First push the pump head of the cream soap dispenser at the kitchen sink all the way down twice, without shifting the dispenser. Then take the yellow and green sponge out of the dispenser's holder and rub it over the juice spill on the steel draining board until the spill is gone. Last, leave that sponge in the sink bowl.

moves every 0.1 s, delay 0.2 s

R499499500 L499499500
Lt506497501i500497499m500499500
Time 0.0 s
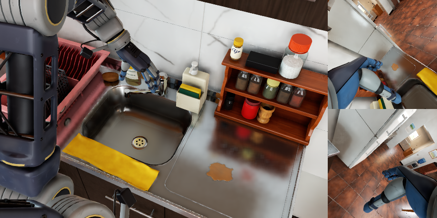C548 R503635274500600500590500457080t513490603i518589604m503590605r489590602e413547257 L485649404500600500410500543080t513510603i518411604m503411605r489410602e453556353

Lt531478501i501492497m500492499r500497499
Lt548452489i503480488m500481496r499489496
Lt541431472i504474481m500470487r497477488
Lt509426461i504477481m500472483r496475483
Lt488448469i502486487m500486490
Li501496496m500492493r499493493
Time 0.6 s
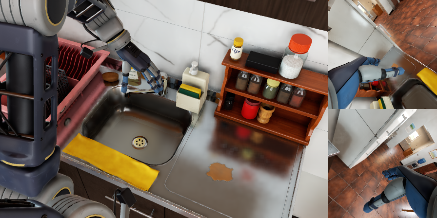C548 R503635274500600500590500457080t513490603i518589604m503590605r489590602e413547257 L485649404500600500410500543062t562467594i520394595m503390601r488397597e453556353

Lt491493497i499501501m500497497
Lt495505505i494521516m500518512r500508507
Lt493517510i492548522m500560515r502545517
Lt485529509i494565515m501583487r505577498
Lt475536500i498551505m502565463r506571464
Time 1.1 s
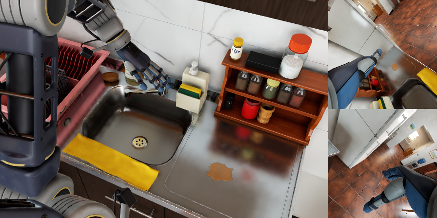C548 R503635274500600500590500457080t513490603i518589604m503590605r489590602e413547257 L485649404500600500410500543021t550417566i520389591m503378592r486383586e453556353

Lt477528495i500528498r503538456
Lt485519495i500509498m501506484
Lt492509497i500503499m500502494
Lt496503497i501503499m500500495r500500497
L500504501500499500500t498502498i500503499
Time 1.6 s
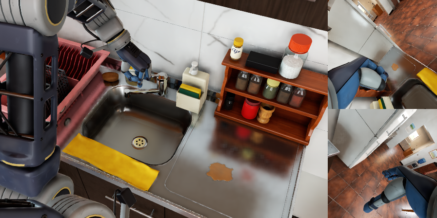C548 R503635274500600500590500457080t513490603i518589604m503590605r489590602e413547257 L485649404500600500410500543000t523459571i514455606m505463567r491467558e453556353

L501511503500497499500i500501500
L505520508501493499500t499500499
L509530513501489498500
L514537520501486498500
L519538527502483498500
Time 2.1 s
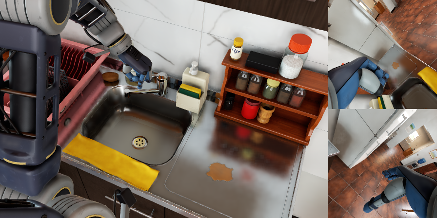C548 R503635274500600500590500457080t513490603i518589604m503590605r489590602e413547257 L486654406501600501407500538000t518463568i514460605m505463562r492467555e454557356

L522535533503482497500
L523530537503482497500
L525524540502482497500
L527520542502482497500
L528516544503483497500
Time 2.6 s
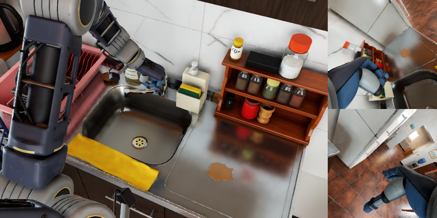C548 R503635274500600500590500457080t513490603i518589604m503590605r489590602e413547257 L497674422504600504400504508000t518463568i514459605m505463562r492467555e460569371

L529511545503484497500
L528507546502484497500
L528505546502484497500
L529503547502484497500
L529502547502484497500
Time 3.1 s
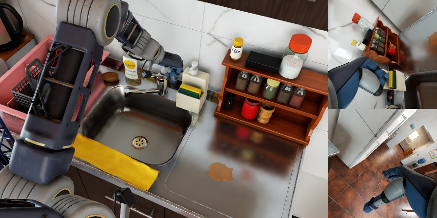C548 R503635274500600500590500457080t513490603i518589604m503590605r489590602e413547257 L513683446507599509403509476000t518463568i514459605m505463562r492467555e468583382

L527501545503485498500
L525500542503486498500
L520499533502489498500
L514499522501493498500
L508498512501496499500
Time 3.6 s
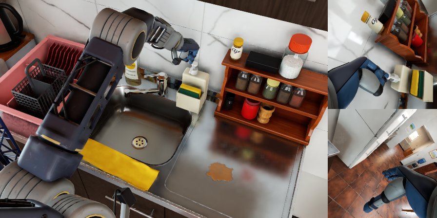C548 R503635274500600500590500457080t513490603i518589604m503590605r489590602e413547257 L528685471507599514415513450000t518463568i514459605m505463562r492467555e479600388

hold
hold
hold
hold
hold
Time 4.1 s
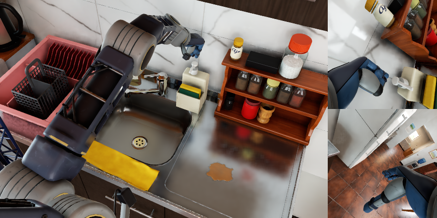C548 R503635274500600500590500457080t513490603i518589604m503590605r489590602e413547257 L533685477507599515419515444000t518463568i514459605m505463562r492467555e483607389

L497497500
hold
hold
L499500500
L498504500
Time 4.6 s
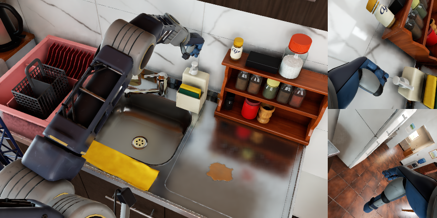C548 R503635274500600500590500457080t513490603i518589604m503590605r489590602e413547257 L532684478508599515419515444000t518463568i514459605m505463562r492467555e483607389

L497509501
L497515501
L497519501
L498519500
L499516500
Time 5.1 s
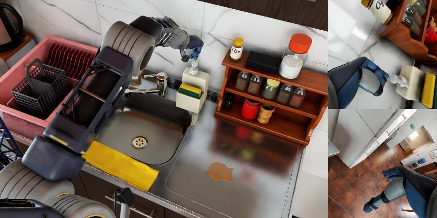C548 R503635274500600500590500457080t513490603i518589604m503590605r489590602e413547257 L532689478507599515418515444000t518463568i514459605m505463562r492467555e482609391

L499515499
L498514498
L498511498i500499500
hold
hold
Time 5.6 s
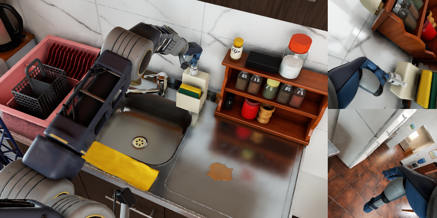C548 R503635274500600500590500457080t513490603i518589604m503590605r489590602e413546257 L532695478508598516419516444000t518463568i515461604m505463562r492467555e481613393

Li500499500
L498510497i500498501
L498506498i500499501
L498501498
L498493498
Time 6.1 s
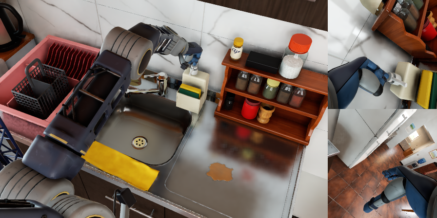C548 R503635274500600500590500457080t513490603i518589604m503590605r489590602e413547257 L532695479508598516419516444000t518463568i515460604m505463562r492467555e481613393

L499486499
L499486499i500499500
L499489499
L499497500
L499507500
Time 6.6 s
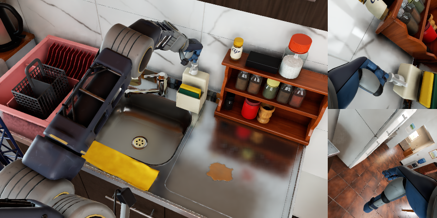C548 R503635274500600500590500457080t513490603i518589604m503590605r489590602e413547257 L531691478508599515419515444000t518463568i515460605m505463562r492467555e482610391

L499513499i500499500
L498515499
L498515499i500499500
L498515499e502510502
L498511499i499500500
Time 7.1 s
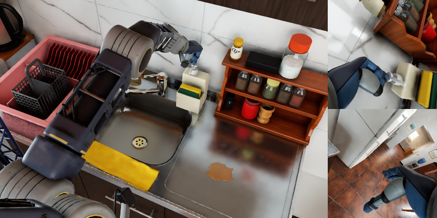C548 R503635274500600500590500457080t513490603i518589604m503590605r489590602e413547257 L531694478508598516419515444000t518463568i515462604m505463562r492467555e481612392

Li500499500
hold
Li499497501
L497509498i499498501
L497504498i499497501
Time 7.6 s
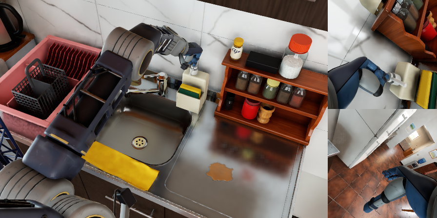C548 R503635274500600500590500457080t513490603i518589604m503590605r489590602e413546257 L532696478508598516419516444000t518463568i515463603m505463562r492467555e482614392

L497497499i499496501
L498484499i499496501
L497476498501502501500i499495501
L494480489503507501500i499497501
L491487479505512502500i500499500
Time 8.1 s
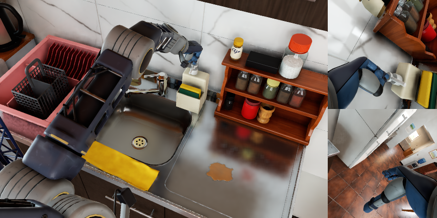C548 R503635274500600500590500457080t513490603i518589604m503590605r489590602e413547257 L531692478508599515419515444000t518463568i515461604m505463562r492467555e482611391

L489494474507515503500i500499500
L489498473507517503500
L489500473507517503500
L490502475507517503500i500499500e487486497
L491506479507517502500e491493499
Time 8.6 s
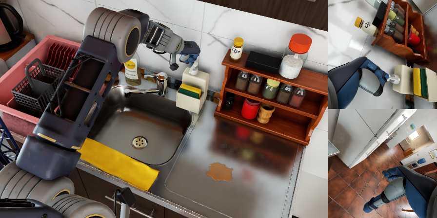C548 R503635274500600500590500457080t513490603i518589604m503590605r489590602e413546257 L527686468508597524408516466000t518463568i515461604m505463562r492467555e474597389

L493511484507517502500i500499500
L496517491507516503500i500499500
L499521495507516503500
L500523498507517503500i500499500
L500524500507516503500
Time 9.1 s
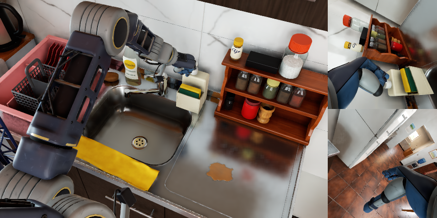C548 R503635274500600500590500457080t513490603i518589604m503590605r489590602e413547257 L524692458512593534401514498000t518463568i515462604m505463562r492467555e469595390

L500523500507515503500i500499500
L500520500506513502500
L500514500504509501500
L500508500502506501500i499500500
L499503500
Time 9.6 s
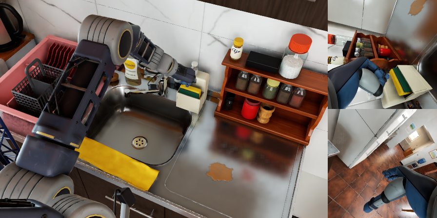C548 R503635274500600500590500457080t513490603i518589604m503590605r489590602e413547257 L525704458519589541404506529000t518463568i515463604m505463562r492467555e470607395

Li500499501
Li500498501
hold
Li499498501
Lt499501508i498488503m500499504r500500501
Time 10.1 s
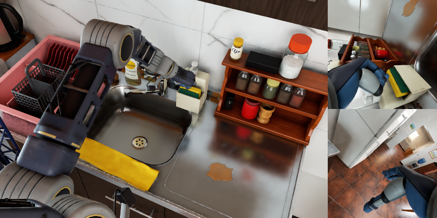C548 R503635274500600500590500457080t513490603i518589604m503590605r489590602e413547257 L525707458520589542406505534000t518463568i515461604m505463562r492467555e470609396

Lt497511526i498465502m499490520r500500511
Lt496534534i500444493m498461534r498478536
Lt497557519i503443483m498435524r497447539
Lt496555498i503463483m499437506r497425517
Lt498536488i503483488r500443496
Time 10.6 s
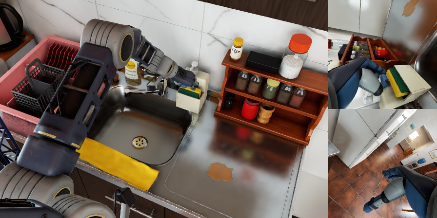C548 R503635274500600500590500457080t513490603i518589604m503590605r489590602e413547257 L525707458520589542406505534020t515473593i513428608m504452585r491465572e470609396

Lt500516490i503493493m501486494
Li502497496r501492495
Lt501503497i501498498
L499500500501500500500t500499501i500507506m500506505r500505505
L500502501502501500500t500490508i500512509m500512509r500512509
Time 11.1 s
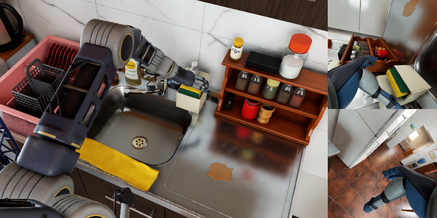C548 R503635274500600500590500457080t513490603i518589604m503590605r489590602e413547257 L525707458520589542406505534080t513530591i517390590m503390591r489390588e470609396

L500505503503502499500t500489508i500512509m500512509r500512509
L501509506505504499500t500491506i500506504m500510507r500506504
L503513508508505500500t500495503i500505503m500505503r500505503
L504515509508505500500t500496502i500504502m500503502r500504502
L503514509506504500500t500497502i500502501
